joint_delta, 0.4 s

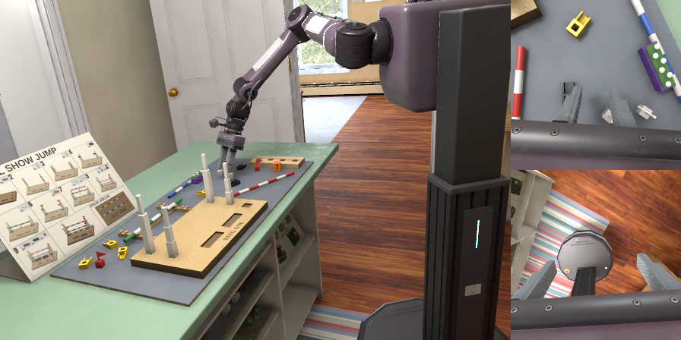R joints 122 36 -106 113 -83 25 165, 420 -136 1099, 0 0 -100, 0 -100 0, 110. L joints 105 9 132 92 21 19 99, 357 601 887, -18 37 -91, 90 44 0, 37. Torso joints 766. Base. Camera -1061 644 1379, 93 -10 -34, -15 -98 -11

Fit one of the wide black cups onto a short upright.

R500502500501500500500500 L549460492563500515522500 B500500500
